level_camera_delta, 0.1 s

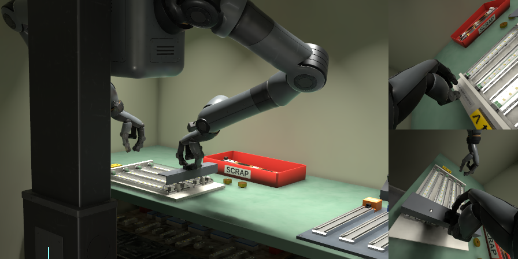R -5 397 1679, -3 100 4, -56 -5 82, 2, tips 16 32 107, 25 57 109, 6 45 64, -14 42 57. L -201 384 1909, 0 100 -1, -78 0 -63, 16, tips 17 -30 124, 25 -63 125, 6 -63 124, -13 -40 67. Base. Camera 1331, 0 16 99, 100 -2 0

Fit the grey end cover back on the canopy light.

R501503499501499500498t503510496i499490494m500500500r500500500 L500500500500500500501t500500499i500500500m500500500r500500500 B500500500
